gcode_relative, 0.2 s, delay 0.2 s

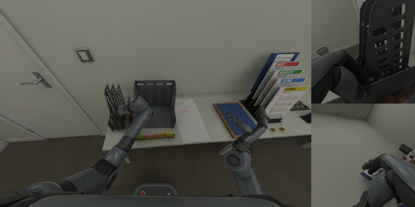R 412 -393 374, 99 3 15, -1 -95 30, 96, tips 17 -13 122, 29 106 123, 6 107 125, -18 107 121. L 586 220 145, 36 10 -93, 11 -99 -6, 12, tips 17 -32 124, 25 -61 125, 6 -61 125, -13 -40 67. Base. Head 1 48. Camera 129 1 742, 67 1 -74, 1 -100 0

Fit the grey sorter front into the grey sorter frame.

T2 G91 G1 X1.6 Y0.2 Z-3.5 A0.0 B0.0 C0.0 S0.0
T2 M100 (thumb) 0.0 -2.9 0.0
T2 M100 (index) -0.2 3.3 0.1
T2 M100 (middle) 0.0 3.5 0.1
